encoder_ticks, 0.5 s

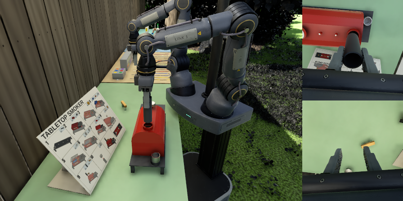R joints -92 21 -134 115 0 66 -22, 271 -388 297, 0 0 -100, 34 94 0, 43. L joints -12 26 9 85 -24 77 -9, 478 139 310, 0 0 -100, 59 81 0, 34. Torso joints 575. Base. Camera 791 708 675, -44 -76 -48, -86 51 -1
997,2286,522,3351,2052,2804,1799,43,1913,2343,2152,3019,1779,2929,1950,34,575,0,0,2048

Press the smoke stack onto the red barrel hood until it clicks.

997,2286,522,3351,2051,2804,1799,43,1945,2351,2172,3057,1765,2878,1959,24,575,0,0,2048
